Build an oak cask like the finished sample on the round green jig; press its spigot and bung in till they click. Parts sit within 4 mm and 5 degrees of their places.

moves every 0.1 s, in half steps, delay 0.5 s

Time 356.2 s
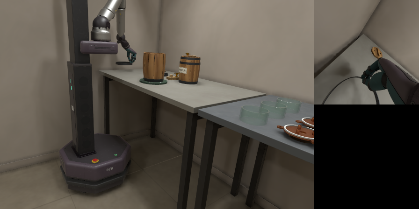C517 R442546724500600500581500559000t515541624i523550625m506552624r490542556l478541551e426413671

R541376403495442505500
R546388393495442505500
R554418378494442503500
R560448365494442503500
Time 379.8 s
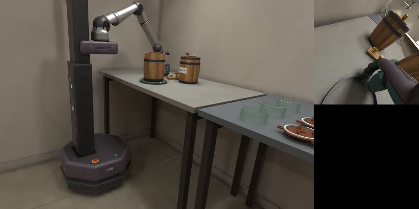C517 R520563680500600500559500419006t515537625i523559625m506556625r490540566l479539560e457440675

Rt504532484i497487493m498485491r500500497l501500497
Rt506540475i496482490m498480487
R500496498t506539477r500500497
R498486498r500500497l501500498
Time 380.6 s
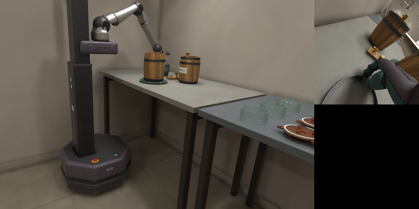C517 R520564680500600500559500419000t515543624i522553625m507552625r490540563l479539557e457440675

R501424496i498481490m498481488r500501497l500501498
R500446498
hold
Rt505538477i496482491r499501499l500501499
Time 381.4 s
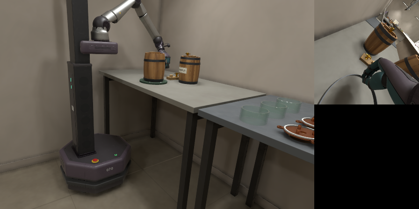C517 R520546680500600500559500419000t515543624i523553625m506552625r490541557l479540552e452428670

R491412446498498498500
R489386432496496497500i500480490e455418442
R486370422e443412430
R487366416496496499500
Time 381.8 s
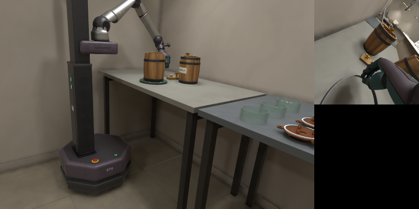C517 R520546680500600500559500419000t515542624i525552624m506552625r490542557l478541552e452428670

R484372405496496497500t502538477i497482491m499483489
R484386395496496497500
R480418374
R479452356496498497500
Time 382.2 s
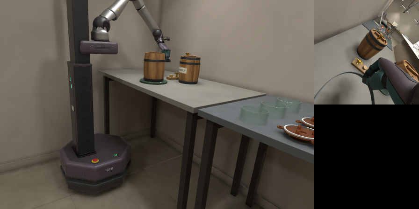C517 R519530671501600499560498420000t516543624i521553625m506550625r490543556l478542551e447417663

R476482344496496497500
R474496341496496497500
R472502341496496497500
R474504343t500538477
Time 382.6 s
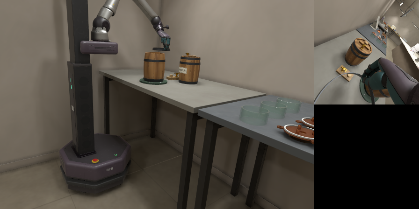C517 R516508654503600497562496422000t517543624i522553625m505550624r490543556l478542551e435402647

R475506351496498497500e482490471
R477510368e492494483
R482522405498498498500
R489532444
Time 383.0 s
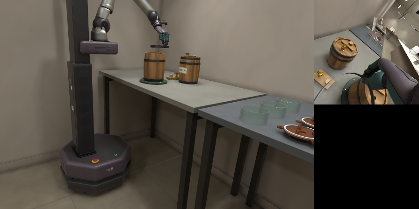C517 R512504626504600494563493423000t517543624i522553625m505550624r490543556l478542551e427395634

R495528475
R497514492
hold
Rt499538477m499484490
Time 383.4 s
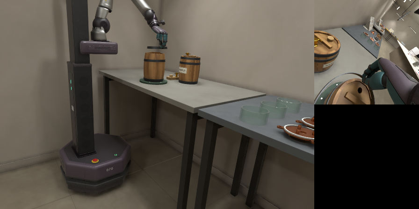C517 R507506600506600493564491424000t517543624i522553625m505550624r490543556l478542551e423393628

hold
hold
hold
hold
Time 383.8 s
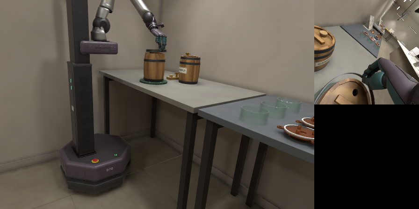C517 R506510596506600493565490424000t517543624i522553625m505550624r490543556l478542551e427394629

R500500500
Rt498538477
hold
hold
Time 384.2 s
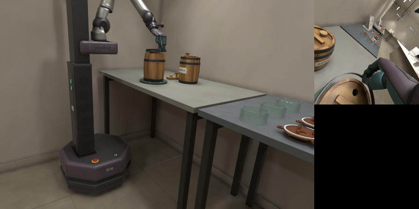C517 R506510596506600493565490424000t517543624i522553625m506550625r490543556l478542551e427394630

R498498500
hold
R498502500498492502500t497538477
R498506502493480505500
R498512502491478505500
R498512500
R498512498498494502500
R498512498
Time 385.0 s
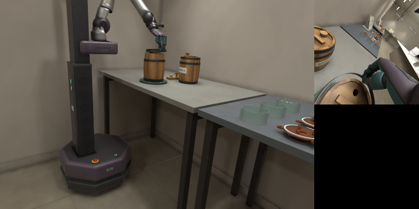C517 R507510596506600492565490424000t517543624i522553625m506550625r490543556l478542551e427394630

R498510498
R501506496502500500500t496538477
hold
R501500496
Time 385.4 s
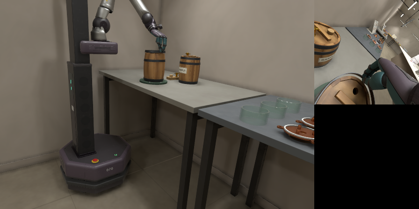C517 R506512596505599489573489432000t516543624i522553625m506551625r490543556l478542551e428395631

R498500498502500502500
hold
hold
hold
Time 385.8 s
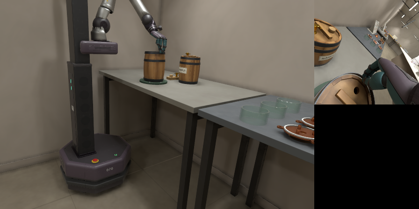C517 R506514596505599489573489433000t516543624i522553625m506551625r490543556l478542551e430395632

Rt495538477
Rt496520491i499491496m499491495
Rt501500500i500499500m500499500
Rt500498500i500502500m500502500
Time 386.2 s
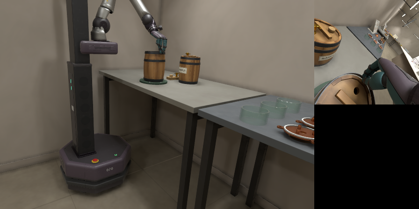C517 R507514596504599490573490433000t516543624i522553625m506551625r490543556l478542551e430395631

Rt500496500i500504500m500504500
Rt499491500i500509500m500509500r500499502l500499501
Rt498490500i501510500m500510500r500497504l501498505
Rt498490500i501504500m500506500r500499505l500499503
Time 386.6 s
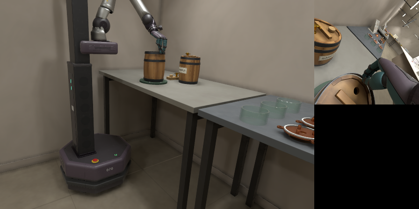C517 R507514596504599490573490433000t516542624i522554625m506551625r490543556l478542551e430395631

Ri502499500r500499503l501498506
Rt499500500r500501504
Rt500502500
R500488498t500495500i500507500m500508500r500501503l500500502
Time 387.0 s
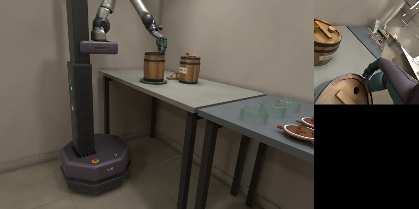C517 R507514596504599490573491433005t517538624i522560625m506557625r490542557l478541551e430395631

R500472498r500500502
R498458498
R498454498m500502500r500499501
R498462500r500499501
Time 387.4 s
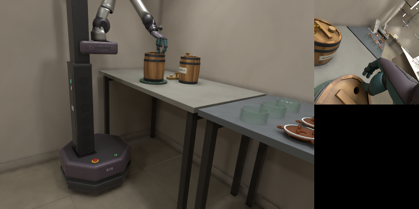C517 R507514596503599490573491433016t515531624i524561625m506561625r490541562l479539558e430395631

hold
Rr500499501
R500498498
hold
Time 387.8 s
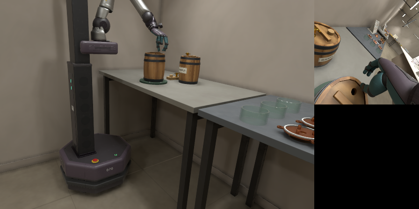C517 R507509596504599490573491433028t515526624i524568625m507569625r490542565l478539559e426394629

hold
Rt500499501i500502501m500499500
Rt500491502i499511502m499492496
Rt500478502i496524502m498479478
Rt500469499i494531499m499478463
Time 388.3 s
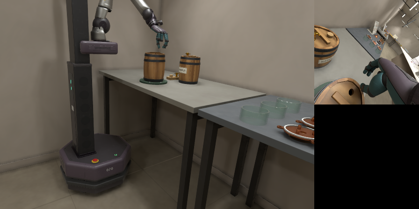C517 R507505596503599490573491433029t515525624i524568625m507569625r490540566l478539559e422392626

Rt501471497i493526496m502486459
Rm502494475
Rt500492498i497505498m500499487
Rm500499494
hold
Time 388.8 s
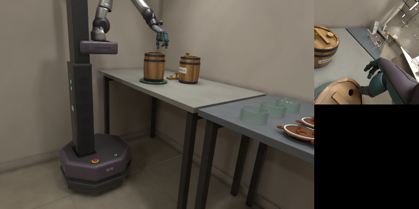C517 R507505596503599490573491433043t515511626i522586628m503553612r490540566l478539559e422392626

R498482500t500511501i500488501
R498452500t500516501i500488501
R498428500t500515501i500487501
R498420498t500512500i500490500
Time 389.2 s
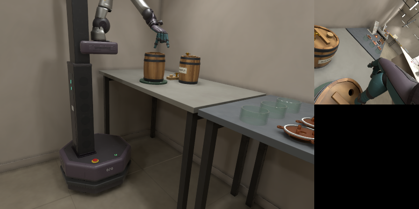C517 R507505596503599490573491433070t515488623i515603625m506544578r490540566l478539559e422392626

R498434500t500513500i500489500
R498462500t500513500i500490500
R500486500t500511500i500490500
Rt500505500
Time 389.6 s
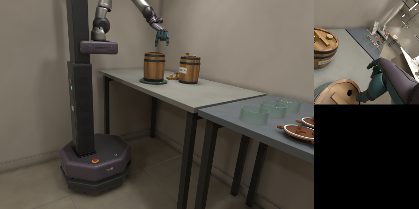C517 R507500596504599490573490433053t515500624i515593626m506544575r490540566l478539559e419392624

Rt501508499i501489499m500500498r500500499
Rt500501500i500495500m500500499r499500500
Rt500503500r500500501
Rt500510499i500489498r500500499
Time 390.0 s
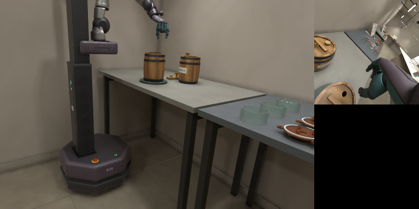C517 R506490596504599490573491433032t515515624i515581626m506544575r490540566l478539559e410390620

Rt500501500i499500500m500500501r501500500
R506496501500500498500
R516492502501498492500r500500501
R529486506500496488500t500498500
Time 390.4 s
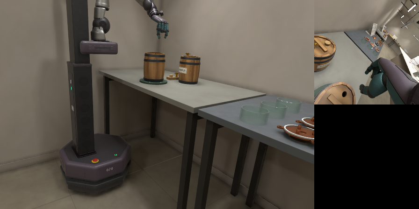C517 R507490596503599490573491433022t515521624i516571625m506544573r490540566l478539559e410390620

R543480512500496482500
R558474520503494476500
R569468527506492472500
R578464536508488469500
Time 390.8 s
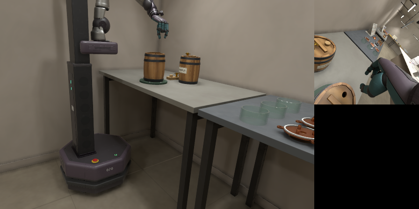C517 R507490596504599490573490433019t515523624i515570626m506544574r491540566l478539559e410390620

R583458547510486467500
R587456562513482465500
R587456574516478468500
R583458590522474471500
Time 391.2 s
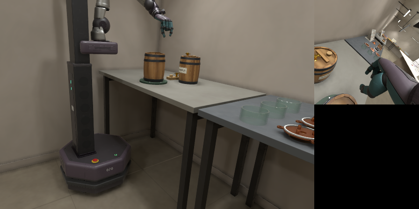C517 R516486598516598491574482435020t515522624i515571626m506544574r490540566l478539559e412390621

R576462601525470475500e532510530
R566468614529468482500e534512535
R555478622529466492500e534512537
R540488626530466502500
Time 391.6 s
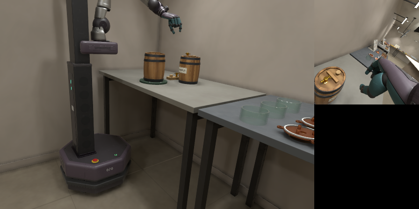C517 R532479608536593500575471440020t515522624i515571626m506544574r490540566l478539559e417391623

R526500624529468510500e534516535
R512512621526470520500e532518534
R498526611520476529500e532518534
R486538595515482536500e530520536
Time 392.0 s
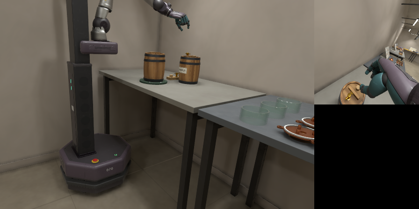C517 R547473628547586521581468450020t515522624i515571626m506544574r490540566l478539559e423393628

R478548576508490543500e529522538
R474552557500498546500e529524540
R473554539494508546500e527524542
R473552523486516543500e523524541
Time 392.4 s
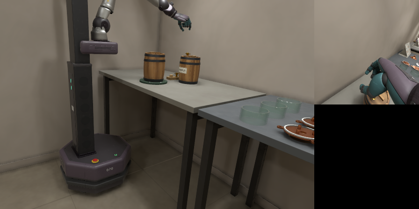C517 R551474651534583544591482463020t515522624i515571626m506544574r490540566l478539559e429396635

R473546505481524540500e521526541
R477538491473530535500e519526539
R483530480470534528500e517526539
R490522472467536520500e515526536
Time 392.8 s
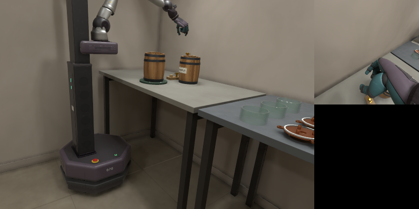C517 R547483665508587549594509468020t515522624i515571626m506544574r490540566l478539559e434400642

R494512467466536514500e513526536
R496504465467536506500e512524532
R498496466469536502500e510522530
R500490468470532496500e509520527
